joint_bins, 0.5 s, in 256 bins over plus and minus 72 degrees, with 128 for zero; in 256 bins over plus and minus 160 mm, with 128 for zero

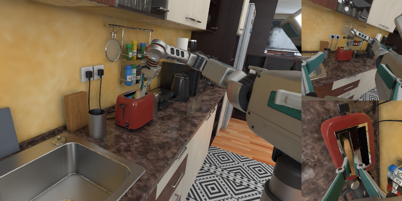R joints 145 78 -130 108 -148 128 -66, 471 -620 220, 15 -40 -90, 64 -65 40, 12. L joints 46 37 8 143 -95 84 -13, 322 125 434, 16 -98 -7, -99 -16 5, 144. Torso joints 316. Camera 711 387 518, -27 -91 -33, -96 26 7

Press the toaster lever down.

128 128 128 128 128 128 128 42 128 128 128 128 128 128 128 255 128
